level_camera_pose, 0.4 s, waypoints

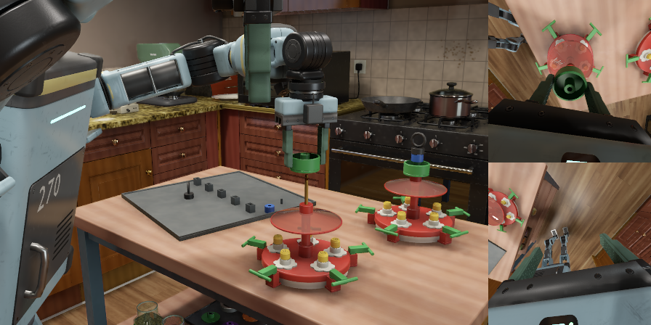R 12 50 529, 0 100 0, 2 0 -100, 110. L 115 235 919, -1 100 0, 96 0 27, 58. Base. Camera 473, 0 25 97, 100 2 0
R503513382500600500502500400110 L529559480499600500596500527058 B500500500

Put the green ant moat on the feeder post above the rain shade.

R503512382 L530559479500600500596500527054
